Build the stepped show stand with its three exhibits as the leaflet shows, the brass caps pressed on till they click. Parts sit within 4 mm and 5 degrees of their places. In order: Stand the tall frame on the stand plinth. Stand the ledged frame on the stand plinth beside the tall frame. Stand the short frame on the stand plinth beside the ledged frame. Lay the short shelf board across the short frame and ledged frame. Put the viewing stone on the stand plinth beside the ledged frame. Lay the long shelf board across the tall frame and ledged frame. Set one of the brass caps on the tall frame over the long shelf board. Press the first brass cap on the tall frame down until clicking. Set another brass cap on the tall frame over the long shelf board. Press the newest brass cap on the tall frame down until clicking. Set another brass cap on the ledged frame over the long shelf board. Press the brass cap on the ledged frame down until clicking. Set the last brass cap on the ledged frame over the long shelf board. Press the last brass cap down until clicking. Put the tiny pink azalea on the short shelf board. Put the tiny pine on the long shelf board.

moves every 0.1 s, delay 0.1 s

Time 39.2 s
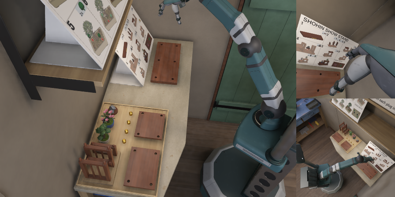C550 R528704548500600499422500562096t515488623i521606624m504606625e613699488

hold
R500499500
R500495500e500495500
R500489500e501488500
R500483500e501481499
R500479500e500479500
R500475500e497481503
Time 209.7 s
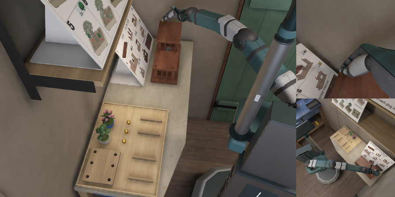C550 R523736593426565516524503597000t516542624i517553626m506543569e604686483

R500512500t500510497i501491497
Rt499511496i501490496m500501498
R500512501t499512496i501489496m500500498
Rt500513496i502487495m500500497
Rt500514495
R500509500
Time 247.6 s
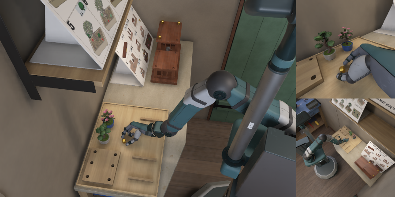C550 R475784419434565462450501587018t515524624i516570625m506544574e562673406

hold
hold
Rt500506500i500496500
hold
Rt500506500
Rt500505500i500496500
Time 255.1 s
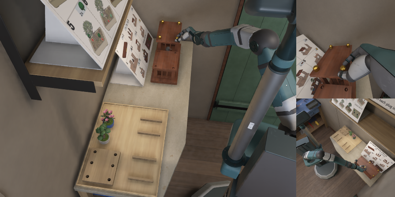C550 R542739553427564525532500595011t515529624i516567625m507544565e606660446

R500492500t501498500m500501504
R501488500t500499500m500501503
R501487500
R501491501m499500502
R501495501
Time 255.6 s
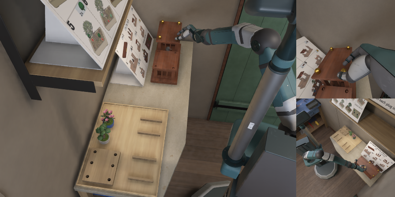C550 R542735553427564525532499595014t515527624i516567625m507545571e606658445

hold
Rm500500501
hold
Rt500504500i499497500m500499502
hold
R500500500t500504500i500496500
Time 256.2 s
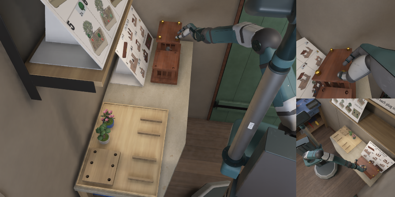C550 R542734554428564525533499595011t515529624i515566625m506544573e607658445

Rt500503500i500496500
Rt500503500i500496500
Rt500503500i500496500
Rt500503500i501495500
Rt500503500i501495500
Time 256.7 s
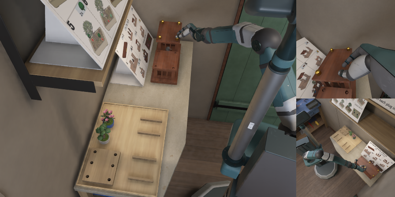C550 R542734554428564525533499595002t515534624i516559625m506544574e606658445

Rt500503500i501495500
Rt500503500i500495500
Rt500503500i500495500
Rt500501500i500498500
Rt500505499i501494498m500500499
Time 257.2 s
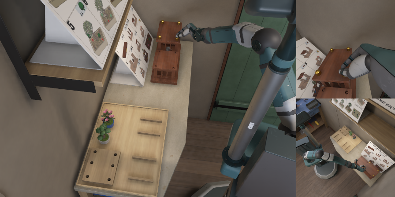C550 R542734554428564525533499595000t515538624i516553626m506544574e606658445

Rt501510497i502490496m500500497
Rt501513496i502488495
R500501500t500505499i500496499m500500497
Rt500502499i500498499m500500497
Rm500500497
R500501500i501497499m500500497
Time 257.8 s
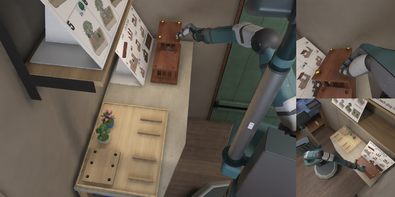C550 R542734554427564525533499595000t515540624i517551625m506544569e606658445

R500502500
R501503500m501500500
R501503500
R501504499m500500501
R500505499
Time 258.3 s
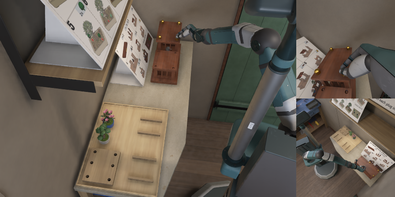C550 R542735554427564525533499595000t515539624i517551625m507544568e606658445

R500506500
R500507500t500505499i500495498
R500509500t500510497i501490496m500500499
R500511500t501513496i502487495m500500497
R500512500
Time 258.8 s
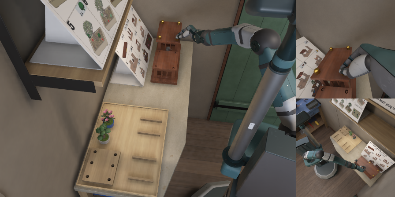C550 R542736554427563526533499595000t516540624i517551625m506544567e606659446

Rm500500497
Rm500501498
Rm500501498
hold
R499501500
R499485500
R499473501
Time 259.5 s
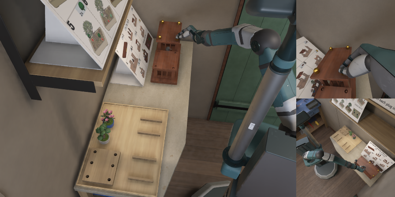C550 R542737554427563526533499594000t517540624i519551625m506545563e606659446

R500468500
R501478499
R500490500
hold
hold
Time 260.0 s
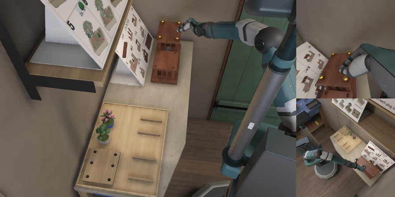C550 R542726554428564525533499595000t516541624i518550625m506545563e608655442

hold
Rt501510496i500491496
Rt499496501i499508502m500497510
Rt499478503i500530504m499506539
Rt498460502i502544501m498539558
Rt501457499i504545496m499556549
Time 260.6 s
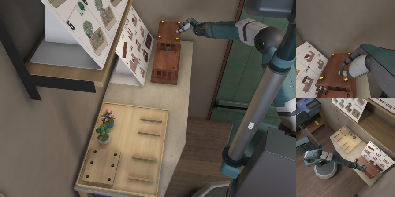C550 R542726554427564525533499595012t515529626i517569629m505543590e608655442

Rt501467496i502528495m499554522
Rt501481496i502517495
Ri501508498m500514499
hold
Rt500499500
